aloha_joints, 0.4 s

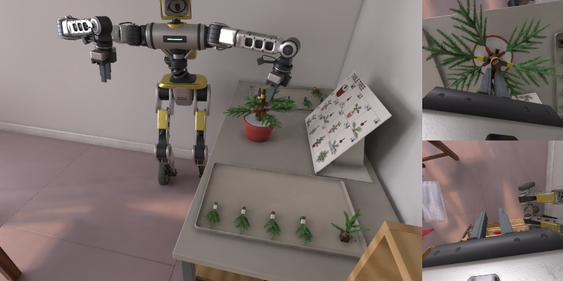R joints 107 54 -91 111 100 -107 -26, 396 -252 1014, -2 -16 -99, -99 12 0, 25. L joints 103 -4 99 71 -107 -99 -6, 455 436 970, -11 -18 -98, -86 51 0, 8. Torso joints 364. Base. Camera 1374 242 1376, -83 -4 -56, -5 100 1
[1.805, -0.071, 1.732, 1.238, -1.865, -1.730, -0.105, 0.07, 1.868, 0.936, -1.586, 1.938, 1.746, -1.863, -0.452, 0.23, 0.364, 0.000, 0.000, 0.000]

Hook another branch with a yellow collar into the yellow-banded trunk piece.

[1.800, -0.072, 1.734, 1.239, -1.861, -1.725, -0.106, 0.00, 1.868, 0.935, -1.587, 1.938, 1.746, -1.863, -0.452, 0.23, 0.364, 0.000, 0.000, 0.000]
